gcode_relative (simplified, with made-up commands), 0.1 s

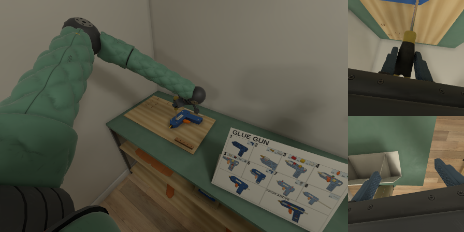R 645 -560 1168, 0 0 -100, 0 -100 0, 110. L 778 241 1009, 40 64 -65, -85 52 -2, 33. Base. Head 20 40. Camera 142 25 1480, 71 26 -65, 34 -94 -1

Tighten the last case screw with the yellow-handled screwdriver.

T2 G91 G1 X2.5 Y5.4 Z0.7 A0.0 B0.1 C3.5 S18.5
